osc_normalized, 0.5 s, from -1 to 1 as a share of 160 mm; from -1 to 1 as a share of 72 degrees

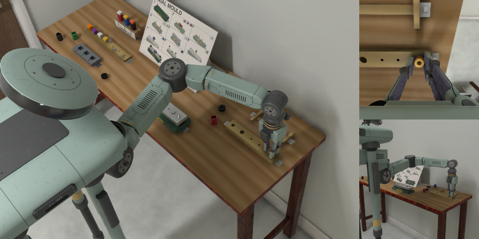R 714 -257 42, 0 0 -100, 0 -100 0, 22. Base. Camera -108 -880 1437, 37 53 -76, 75 -66 -9

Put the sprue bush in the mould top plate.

[-0.041, 0.127, 0.211, 0.000, 0.001, -0.060, 1.00, 0.000, 0.000, 0.000]
